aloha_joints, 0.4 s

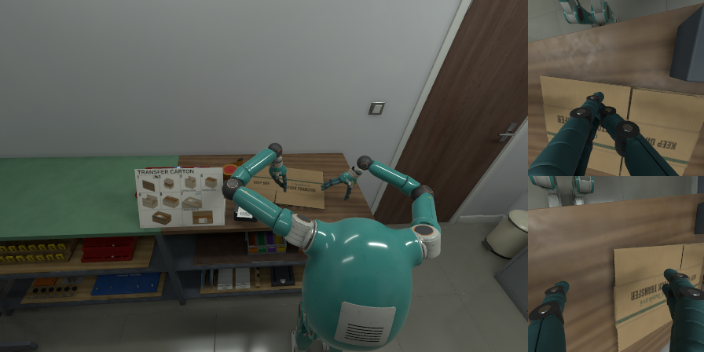R joints 92 44 -54 98 93 -81 -17, 482 19 106, -3 43 -90, 3 90 43, 126, tips 0 -76 146, 12 74 147, -12 74 147. L joints 81 88 -47 105 107 -93 -51, 458 318 134, -3 -18 -98, 1 98 -18, 0, tips 0 -23 142, 12 -26 158, -12 -26 158. Torso joints 431. Base. Camera -613 346 1135, 75 4 -66, 9 -100 4
[1.412, 1.529, -0.826, 1.827, 1.871, -1.616, -0.889, 0.00, 0.000, -0.023, 0.142, 0.012, -0.026, 0.158, -0.012, -0.026, 0.158, 1.612, 0.769, -0.936, 1.716, 1.630, -1.407, -0.297, 1.00, 0.000, -0.076, 0.146, 0.012, 0.074, 0.147, -0.012, 0.074, 0.147, 0.431, 0.000, 0.000, 0.000]

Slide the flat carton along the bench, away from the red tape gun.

[1.343, 1.543, -0.550, 1.879, 1.859, -1.724, -0.829, 0.00, 0.000, -0.040, 0.125, 0.012, -0.016, 0.157, -0.012, -0.016, 0.157, 1.651, 0.755, -0.789, 1.789, 1.564, -1.539, -0.227, 1.00, 0.000, -0.075, 0.146, 0.012, 0.073, 0.147, -0.012, 0.073, 0.147, 0.395, 0.000, 0.000, 0.000]
